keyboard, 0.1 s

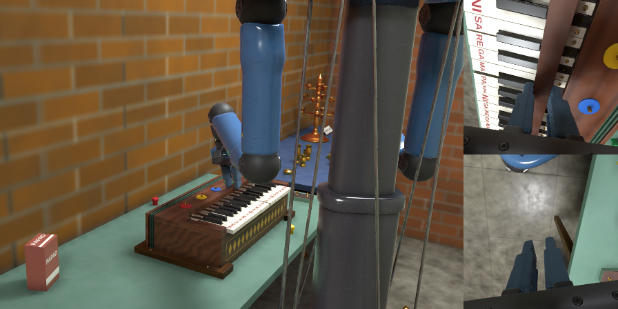R 431 491 1555, 0 100 0, -98 0 21, 15. L 25 511 1499, 20 97 11, -88 13 47, 21. Base. Camera 677, 1 27 96, 100 -4 0

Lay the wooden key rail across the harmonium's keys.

L> a1 f5 s1 x21
